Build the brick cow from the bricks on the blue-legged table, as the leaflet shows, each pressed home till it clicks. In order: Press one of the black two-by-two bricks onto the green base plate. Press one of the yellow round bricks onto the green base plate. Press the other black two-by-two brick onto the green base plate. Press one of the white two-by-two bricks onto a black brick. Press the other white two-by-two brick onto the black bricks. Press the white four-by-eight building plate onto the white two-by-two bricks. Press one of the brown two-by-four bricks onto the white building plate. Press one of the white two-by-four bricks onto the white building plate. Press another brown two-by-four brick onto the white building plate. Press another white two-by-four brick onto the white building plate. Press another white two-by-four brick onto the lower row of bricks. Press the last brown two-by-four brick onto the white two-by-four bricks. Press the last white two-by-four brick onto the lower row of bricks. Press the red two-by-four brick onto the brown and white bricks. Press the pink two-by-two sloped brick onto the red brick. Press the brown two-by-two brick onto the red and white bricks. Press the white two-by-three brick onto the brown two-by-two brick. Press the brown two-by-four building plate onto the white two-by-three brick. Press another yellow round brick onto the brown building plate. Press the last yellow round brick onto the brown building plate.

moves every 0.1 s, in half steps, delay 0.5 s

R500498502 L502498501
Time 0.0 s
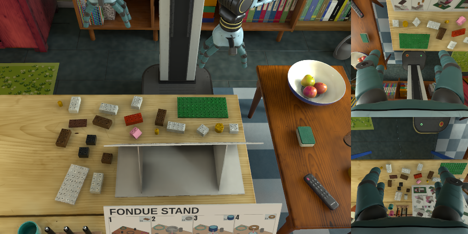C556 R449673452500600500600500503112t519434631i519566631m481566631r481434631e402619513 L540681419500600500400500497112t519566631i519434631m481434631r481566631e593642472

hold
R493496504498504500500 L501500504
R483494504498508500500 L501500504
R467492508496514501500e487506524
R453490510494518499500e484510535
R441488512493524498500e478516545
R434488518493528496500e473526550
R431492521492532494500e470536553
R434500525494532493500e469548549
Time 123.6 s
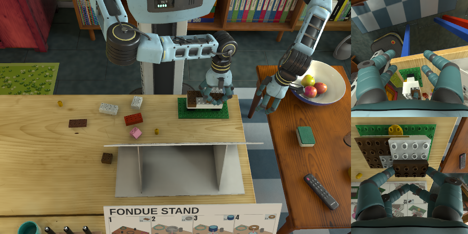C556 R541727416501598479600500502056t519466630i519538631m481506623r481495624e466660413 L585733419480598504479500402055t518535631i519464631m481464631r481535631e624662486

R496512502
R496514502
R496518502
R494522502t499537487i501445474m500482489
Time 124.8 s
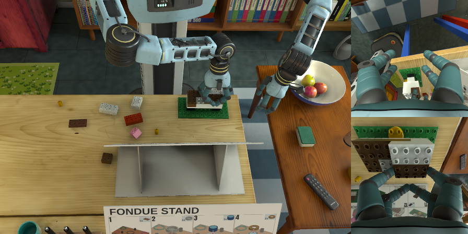C556 R540730417502598480600499502056t518467630i519539631m481505624r481495624e465662413 L585733419480598504479500402055t518535631i519464631m481464631r481535631e624662486

Rt500499500i500501500m500501500r500499500
R498500502t499497500i500503500m500503500r500497500
Rt500496500i500505500m500504500r500496500
Rt500486501i500514500m500528506r500471506
Rt501486501m500531507r500468507
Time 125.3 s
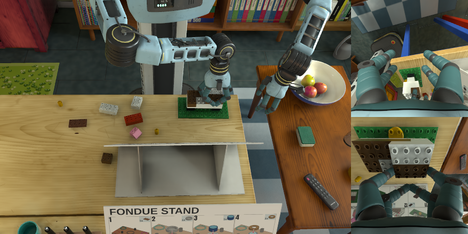C556 R540730417501598480600499502056t518467630i519539631m481505624r481495624e465662413 L585733419480598504479500402055t518535631i519464631m481464631r481535631e624662486

Rt500494501i500506500m500529506r500471506
Rt500502500i500497500m500517502r500483502
Rt500505500i500491500m500509500r500491500
Rm500505500
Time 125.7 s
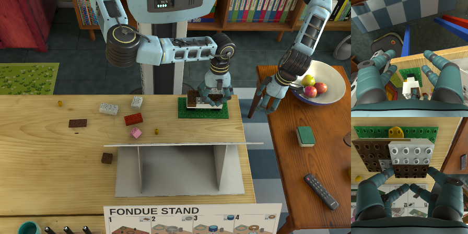C556 R540730417501598480600500502063t518463630i519542631m481508624r481492624e466662413 L585733419480598504479500402055t518535631i519464631m481464631r481535631e624662486

R498492500r500497500
R496482502
R480464503500504500500e490478494
R460452506500514500500m500501500
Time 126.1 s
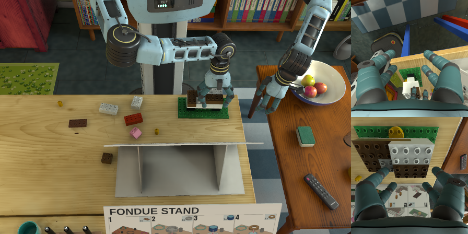C556 R540730417501598479600500502082t518453631i519552631m481539631r481461631e466662413 L585733419480598504479500402055t518535631i519464631m481464631r481535631e624662486

R428458507500540500500
R404472510500570500500
R388490511500600502500 L498498502500500500500
R382502511500620502500e429508489
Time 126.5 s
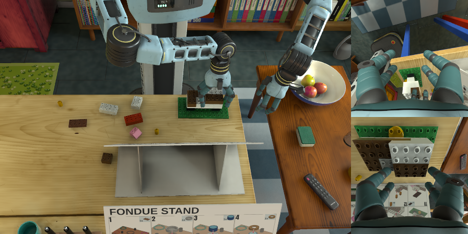C556 R540729417501598479600500502072t518456631i519544631m481543631r481457631e466662413 L585733419480598504479500402055t518535631i519464631m481464631r481535631e624662486

R380510509500632502500e422510491
R380514511500636502500e416514496 Le500496498
R378518509500636502500e408518502
R378520511502636502500
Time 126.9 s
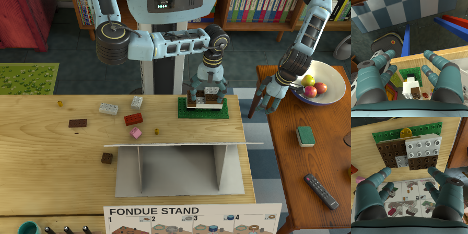C556 R530722418497598479599499483072t518456631i519544631m481544631r481456631e458658411 L585733419480598504479500402055t518535631i519464631m481464631r481535631e624662486

R376522511502636502500
R378520511500636502500
R378522511500636502500
R378522511500636502500e362510560
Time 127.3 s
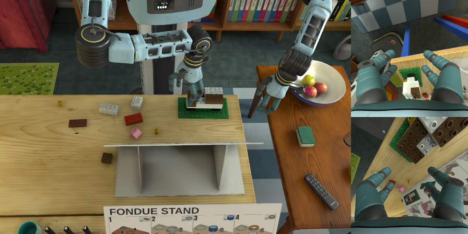C556 R510723419485598487562499421072t518456631i519544631m481544631r481456631e445659409 L585733419480598504479500402055t518535631i519464631m481464631r481535631e624663486

R378522511502636502500e363502576
R378524511502636502500e360498596
R378526511502634502500e371494612
R382528513500630502500e383490625
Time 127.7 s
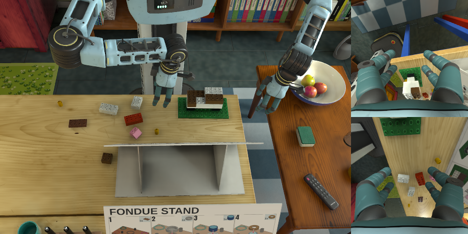C556 R490726421480598502487500401072t518456631i519544631m481544631r481456631e425663412 L585733419480598504479500402055t518535631i519464631m481464631r481535631e624662486

R390532513500614502500
R404534512500592502500
R426534509500558502500
R448530506 L500500500
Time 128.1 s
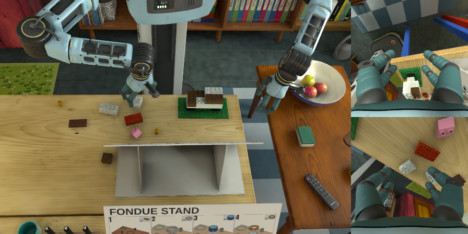C556 R470730423489598516419501441072t518456631i519544631m481544631r481456631e401664424 L585733419480598504479500402055t518535631i519464631m481464631r481535631e624662486

R472522503500510502500
R486514501
hold
R498504502
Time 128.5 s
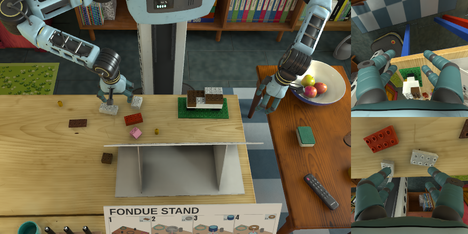C556 R451736425502598521400501507072t518456631i519544631m481544631r481456631e383662445 L585733419480598504479500402055t518535631i519464631m481464631r481535631e624661486

hold
hold
hold
hold
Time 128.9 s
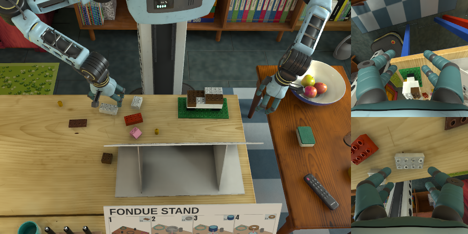C556 R444740425504598520402500520072t518456631i519544631m481544631r481456631e380661452 L585733419480598504479500402055t518535631i519464631m481464631r481535631e624661486

hold
R502500502
hold
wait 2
R502514500
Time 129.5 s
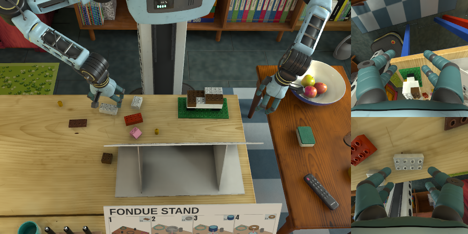C556 R444741425504598520402500520072t518456631i519544631m481544631r481456631e380662452 L585733419480598504479500402055t518535631i519464631m481464631r481535631e624661486

R502526500
R502532500
R500526500
R500518500
R500510502t500506500i500494500m500495500r500505500
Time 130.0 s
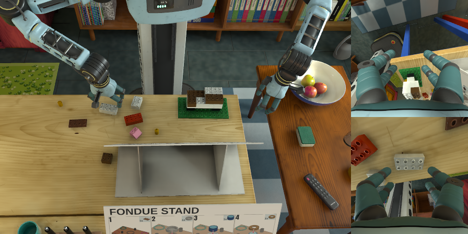C556 R444741425504598520402500520072t518456631i519544631m481544631r481456631e380662451 L585733419480598504479500402055t518535631i519464631m481464631r481535631e624661486

R500506502t500502500i500498500m500498500r500502500
Rt500505500i500492500m500492500r500508500
Rt500505500i500495500m500495500r500505500
hold
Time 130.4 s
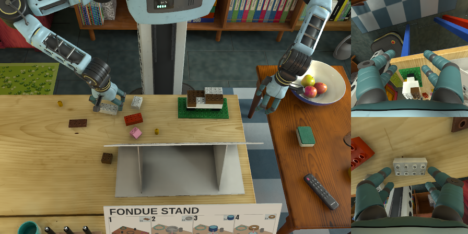C556 R445746425504598521402500520072t518456631i519544631m481544631r481456631e381663449 L585733419480598504479500402055t518535631i519464631m481464631r481535631e624661486

Rt501500500i500501500m500495500r500505500
Rt500501500i500498500m500498500r500502500
Rt500505499i500492499m500493499r500507499
R500498502t500508500i500488499m500491499r500509499
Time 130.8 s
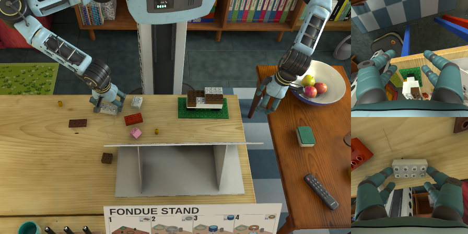C556 R445747425504598520402500520063t518460631i519539631m481539631r481461631e381663449 L585733419480598504479500402055t518535631i519464631m481464631r481535631e624661486

R500490502
R504478502500498498500t500509500i500486499m500492499r500508499
R522452501500488498500t500509499
R546430502500476500500i500487499
R580422501500452500500
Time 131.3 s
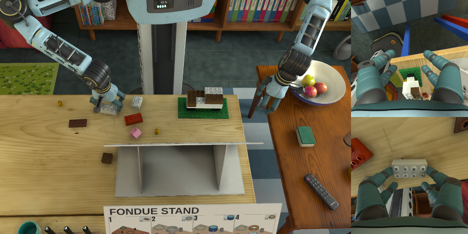C556 R445747425504598520402500520060t519462631i519538631m481533631r481467631e381663449 L585733419480598504479500402055t518535631i519464631m481464631r481535631e624661486

R608428501500430500500e573504389
R628438501500414500500
R636448502500410500500
R640456504500408500500
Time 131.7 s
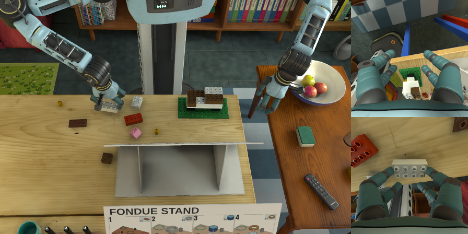C556 R447742425504598520401500516059t519463631i519538631m481525630r481475630e381663449 L585733419480598504479500402055t518535631i519464631m481464631r481535631e624661486

R640462504500408500500
R642466504500408500500
R642470504500408498500e672488441
R644474506500408498500
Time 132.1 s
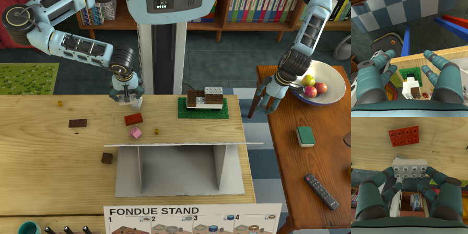C556 R465730425495598520403500476059t519464631i519538631m481524630r481476630e391664433 L585733419480598504479500402055t518535631i519464631m481464631r481535631e624662486

R642482506500408498500
R632494504500410498500
R618506503500416496500
R588520502500436496500
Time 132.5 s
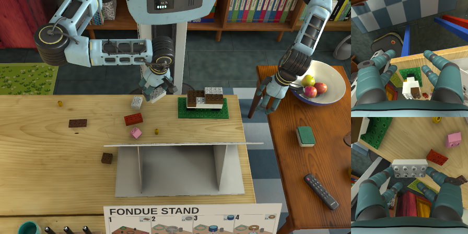C556 R489724425484598515430499429059t519464631i519538631m481524630r481476630e418664414 L585733419480598504479500402055t518535631i519464631m481464631r481535631e624662486

R558532502500458496500
R530530501500478498500
R512520499
R502510500
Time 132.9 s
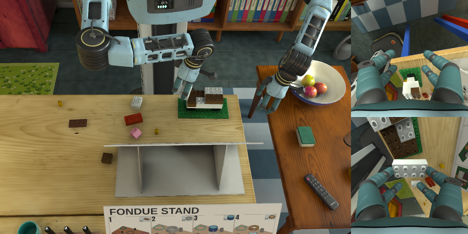C556 R513721425478597505477500403059t519464631i519538631m481524630r481476630e447662409 L585733419480598504479500402055t518535631i519464631m481464631r481535631e624662486

hold
hold
hold
hold
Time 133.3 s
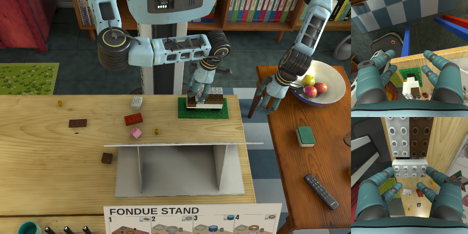C556 R523725425478598500502500400059t519464631i519538631m481524630r481476630e460663411 L585733419480598504479500402055t518535631i519464631m481464631r481535631e624662486

hold
R496500502
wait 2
R496498500
Rt500508499i501486498
Ri501486498
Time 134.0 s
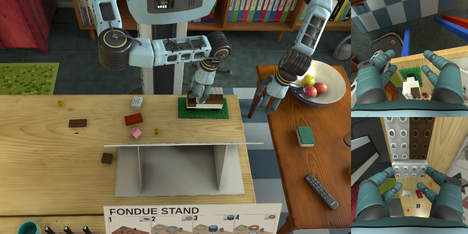C556 R523726425479598500502500400059t519464631i519538631m481524630r481476630e460664412 L585733419480598504479500402055t518535631i519464631m481464631r481535631e624662486

Ri501486498
R498500502t500511499i501481498m500495499r500505499
Rt500522495i501466491m500480493r500520493
R498502502t500533490i501450480m500466483r500534483
R498502502t500535488i501448477m500468482r500532482
Rt500538486i501444473m500478486r500522486
Ri501444473m500481488r500519488
Ri501445473
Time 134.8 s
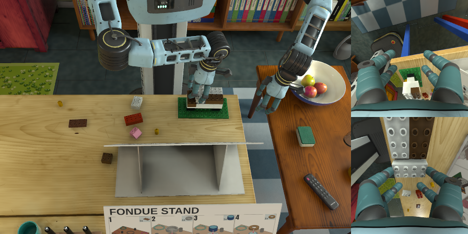C556 R523726425479598500502500400058t519463631i519538631m481523630r481477630e460664411 L585733419480598504479500402055t518535631i519464631m481464631r481535631e624662486

Ri501445473
hold
hold
R502502504498502500500i501445474
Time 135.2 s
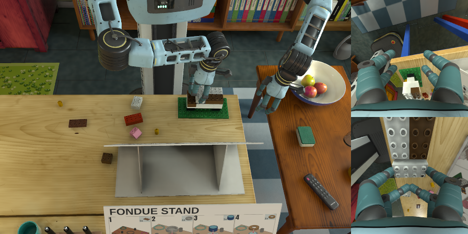C556 R523727425479598500502500400056t519465630i519538631m481505624r481495624e460664412 L585733419480598504479500402055t518535631i519464631m481464631r481535631e624662486

R504502506498504500500i501445474
R504504506i501445474
R502506504i501445473
R498508502i501445473
R498508502i501445473
R496510502i501445473
R496514502i501445473
R494518500i502445473
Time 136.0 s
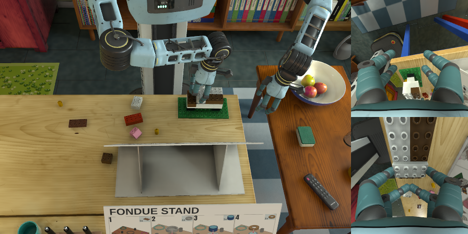C556 R524727426478598499501499400056t519465630i519538631m481505624r481495624e461665412 L585733419480598504479500402055t518535631i519464631m481464631r481535631e624662486

R492522500t500537487i502445473
R492524500i502444473e498504500
R492524498i502444474
hold
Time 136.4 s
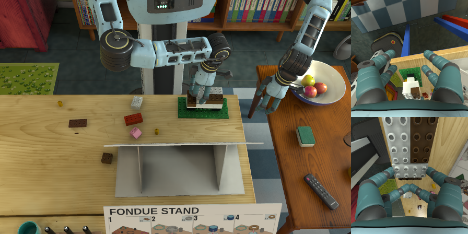C556 R524729426479598499501499400056t519466630i519538631m481505624r481495624e461665412 L585733419480598504479500402055t518535631i519464631m481464631r481535631e624662486

hold
hold
R496510500
R498500500t500529491i500455484m500485491r500515491
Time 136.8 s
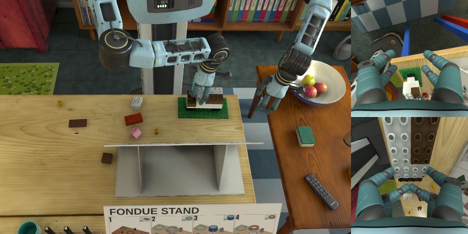C556 R524730426480598499501499400056t519466630i519538631m481505624r481495624e461666412 L585733419480598504479500402055t518535631i519464631m481464631r481535631e624662486

R498500500t500510499i500483498m500495498r500505498
Rt500499500i500501500m500501500r500499500
Rt500497500i500503500m500503500r500497500
Rt500496500i500505500m500504500r500496500
Rt500486501i500514500m500529506r500471506
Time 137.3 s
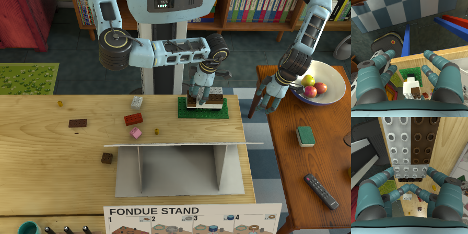C556 R524730426480598499501499400056t519466630i519538631m481505624r481495624e460665412 L585733419480598504479500402055t518535631i519464631m481464631r481535631e624662486

Rt500486501m500531507r500469507
R498498502t500494500i500506500m500529505r500471505
Rt500503500i500497500m500517502r500483502
Ri500492500m500509500r500491500
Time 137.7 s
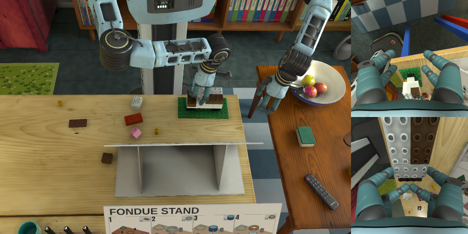C556 R524730426479598499501499400061t519463630i519541631m481507624r481493624e461665412 L585733419480598504479500402055t518535631i519464631m481464631r481535631e624662486

Rm500505500r500495500
R498490500
R494478500500502500500m500502500r500498500
R470462495500514500500
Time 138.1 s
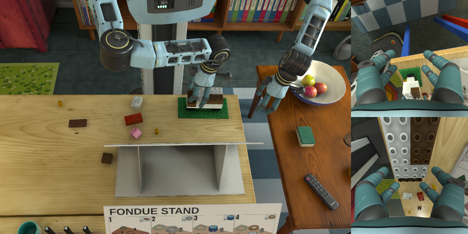C556 R524730426479598499501499400085t519451631i519552631m481534631r481466631e461665412 L585733419480598504479500402055t518535631i519464631m481464631r481535631e624662486

R439454489500530500500
R401468478500552498500
R371494471502568500500
R355516468502578500500e344504503
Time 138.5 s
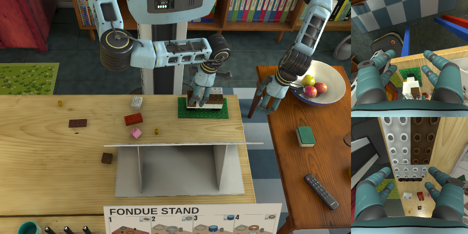C556 R524730426479598499501499400073t519455631i519545631m481543631r481457631e461665412 L585733419480598504479500402055t518535631i519464631m481464631r481535631e624661486

R351532468500584502500
R353540468500586502500
R357544470500586502500
R365550474500586502500
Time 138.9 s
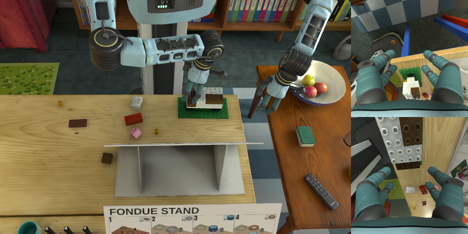C556 R516723424479598502486499401073t519455631i519544631m481544631r481456631e452663410 L585733419479598504479500402055t518535631i519464631m481464631r481535631e624661486

R379552475500582500500
R407550482500570500500
R433544489500556502500e446502540
R464532494500534502500
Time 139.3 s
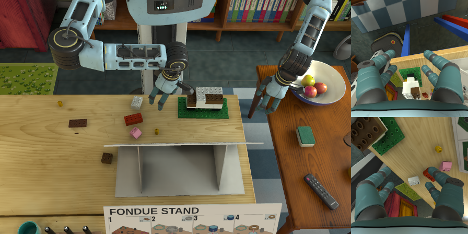C556 R492727418484598512442500419073t519455631i519544631m481544631r481456631e425664412 L585733419480598504479500402055t518535631i519464631m481464631r481535631e624662486

R482520499
R494510500
R498504500
hold
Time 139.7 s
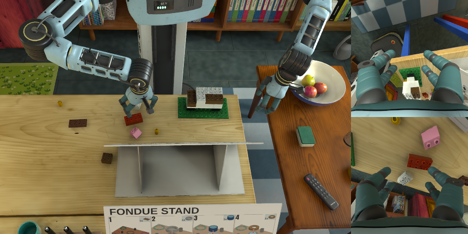C556 R471736414492598518411501455073t519455631i519544631m481544631r481456631e403667423 L585733419480598504479500402055t518535631i519464631m481464631r481535631e624662486

hold
R500500502
hold
hold
